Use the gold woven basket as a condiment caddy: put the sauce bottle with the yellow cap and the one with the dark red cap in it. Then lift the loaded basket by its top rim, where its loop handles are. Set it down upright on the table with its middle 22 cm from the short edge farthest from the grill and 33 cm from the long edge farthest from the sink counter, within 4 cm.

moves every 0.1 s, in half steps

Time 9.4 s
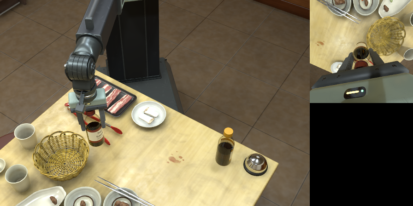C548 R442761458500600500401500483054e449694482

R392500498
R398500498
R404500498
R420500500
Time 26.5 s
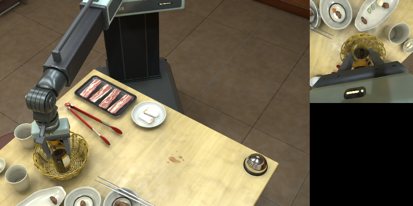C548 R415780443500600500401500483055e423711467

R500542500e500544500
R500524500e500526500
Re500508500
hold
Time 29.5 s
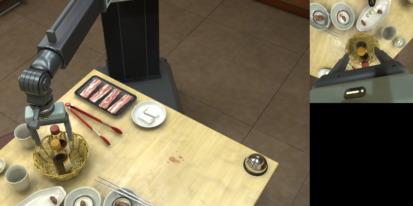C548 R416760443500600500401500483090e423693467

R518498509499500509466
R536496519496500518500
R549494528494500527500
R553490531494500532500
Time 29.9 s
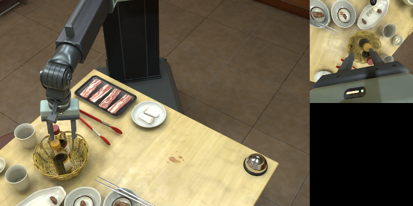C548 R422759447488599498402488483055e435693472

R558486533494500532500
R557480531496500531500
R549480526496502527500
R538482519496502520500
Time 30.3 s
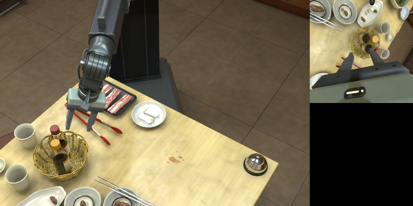C548 R435755453464593494408464485056e459693481

R521490512498500511500
hold
hold
hold
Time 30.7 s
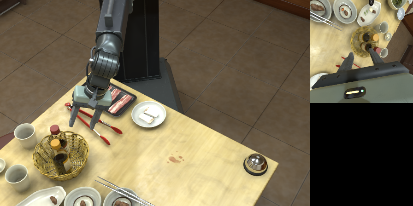C548 R436755454461592493409461485056e464693484

hold
R500506500
R500516500e499516498
R500530500e500530500
R500542500e497540499
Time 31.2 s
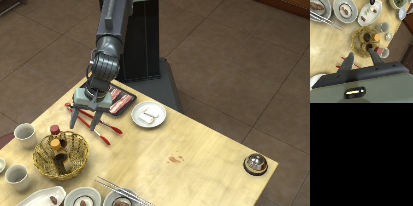C548 R436758454461592493409461485056e464696483

R500552500e496546499
R500560500e491546497
R500558500e493546498
R500556500e497546499
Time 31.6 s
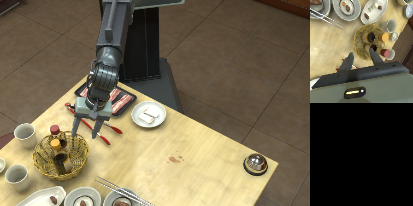C548 R436769454463593494408463485056e462706483

R502554499e499544498
R500554500e500544500
R500554500e500544500
R500554500e500546500
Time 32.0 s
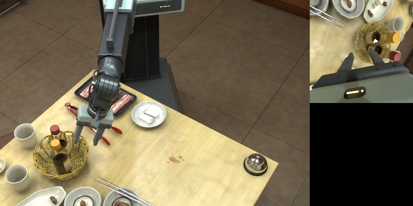C548 R436778454463593493409462485056e463716483

R500554500e500544500
R500554500e500546500
R500554500e500544500
R500554500e497544499
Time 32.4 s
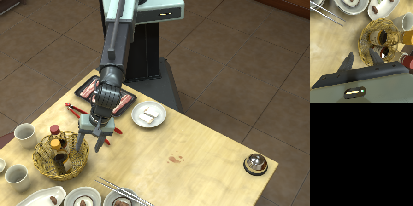C548 R436787454463593493409462485056e463726483

R501552502e500544500
R501544502e504544501
R502532499e506534500
hold
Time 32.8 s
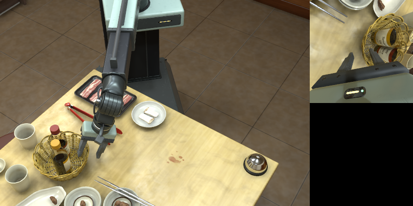C548 R436797454462592493409461485056e464736483

hold
R498498501
hold
hold
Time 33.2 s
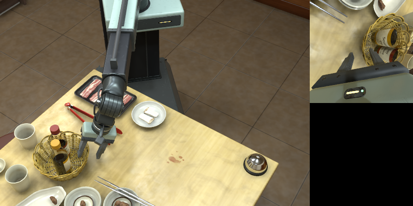C548 R436797454462592493409461485056e463736483

R491500499500500500486
R485500499500500500460
R487500500500500500460
R496500499500500500460
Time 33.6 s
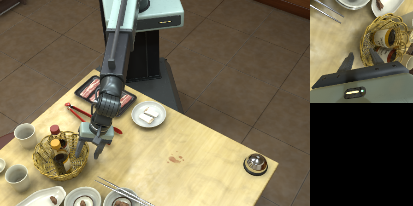C548 R434797454462592493409461485056e462736483

hold
R500500500500500500464
hold
hold
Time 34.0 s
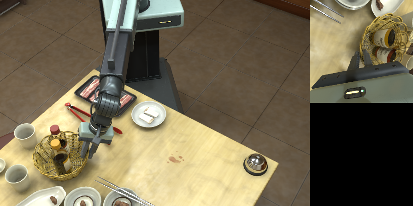C548 R434797454462592493409461485016e461736483

hold
hold
hold
hold
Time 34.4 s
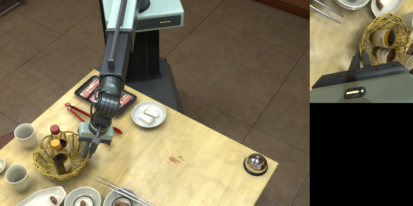C548 R434797454462592493409461485011e461736483

hold
R500496500
R500484500e502484499
R500466500e503468501
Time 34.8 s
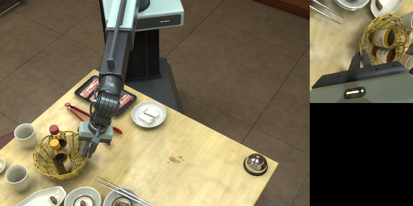C548 R434796454462592493409462485011e461734483

R500450500e507458502
R500438500e511454502
R501436502499500504500e514454504
R501438502e511456502
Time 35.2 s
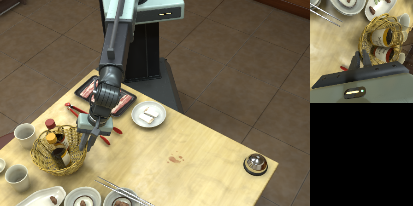C548 R434785454460591493410460485012e462725483

R500442500e504454501
R500452500e496456499
R500468500e493468498
hold
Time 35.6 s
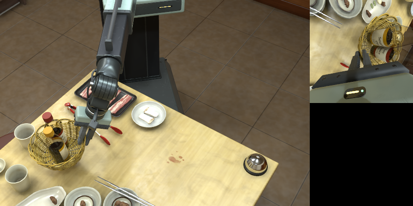C548 R434777454462592493409461485012e461716483

hold
hold
hold
R503496501
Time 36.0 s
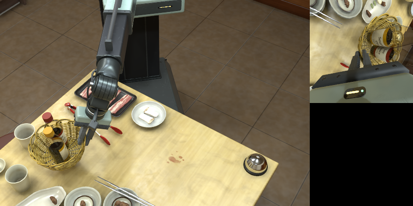C548 R434778454462592493409461485012e461716483

R511496501
R523496501
R542496500
R558496504
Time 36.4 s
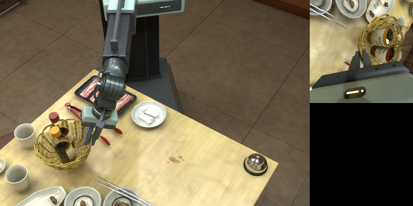C548 R441777454462592493409461485012e466716483

R573498503
R585498503
R600498502
R607498504
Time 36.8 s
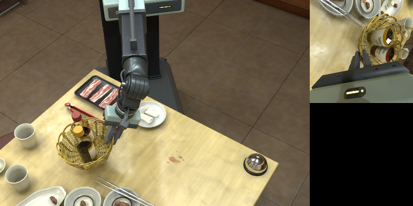C548 R460777454461592493409461485012e482716483

R611498505
R613498504
R613498504
R613498504
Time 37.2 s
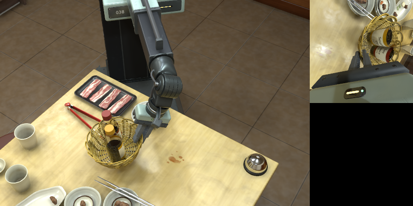C548 R484777455461592493409461485012e502716484

R613498502
R611498503
R604498503
R598498503
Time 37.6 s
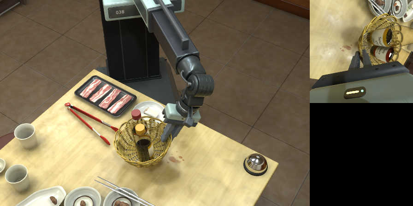C548 R507777455461592494409461485012e523716483

R585498503
R573498503
R560498503
R549498502
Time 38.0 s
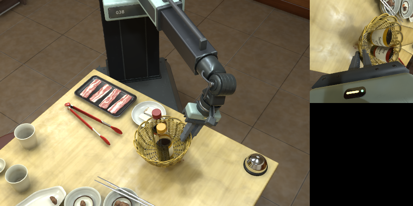C548 R521777456462592493409461485012e537716483

R532498502
R522498501
hold
hold
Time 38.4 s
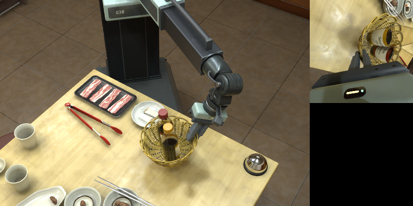C548 R526778456462592493409461485012e542716483

hold
R500500500
R500512500e504516499
R500530500e502532499
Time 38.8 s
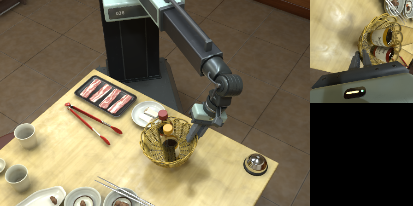C548 R526780456462592493409461485012e542717483

R500546500e498542501
R500554500e496546499
R498556501e494546500
R498550501e498544501
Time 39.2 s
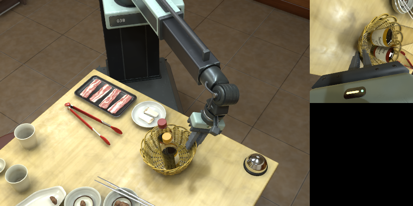C548 R526789456464593494408463485012e541727482

R500548500e503546501
R501540502e509544501
R501526502e509532501
R500512500
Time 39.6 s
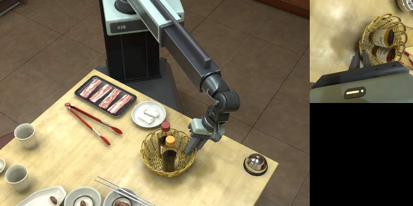C548 R526797456460592493410460485011e542736483

hold
hold
R500502500499500498540
R500502500499500498540
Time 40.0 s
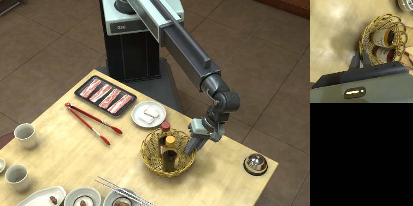C548 R526797456461592493410460485011e542736483

R500500500499500498540
R500500500499500498540
R500500500499500498516
hold
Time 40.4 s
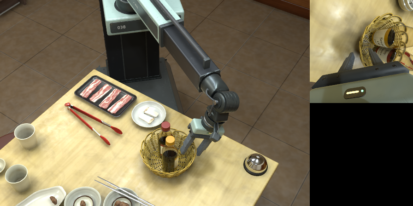C548 R526797456462592493409461485051e542736483

hold
hold
hold
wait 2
R509500501
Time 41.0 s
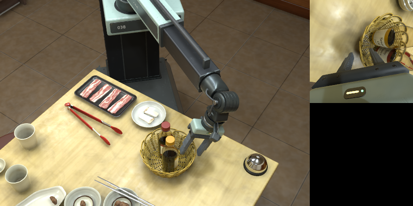C548 R526798456462592493409461485056e542736483

R518500504
R516500503
hold
hold
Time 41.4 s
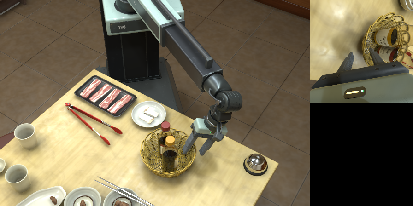C548 R529798456462592493409461485056e544736483

hold
R500496500
R500488500e502488499
R500474500e502476499
R500460500e502462499
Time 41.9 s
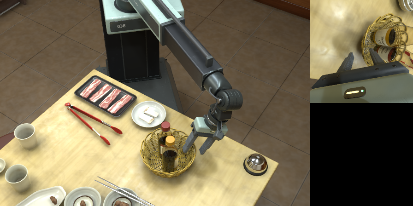C548 R529796456462592493409461485056e544733483

R500448500e504456501
R500440500e511454501
R500442500e508454499
R500442500e504454501
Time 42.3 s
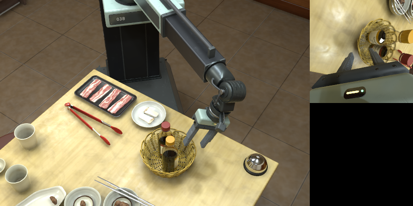C548 R529784456460591493410460485056e545723483

R500446500e502456499
R500444500e502456499
R500444500e502456499
R500444500e502456499
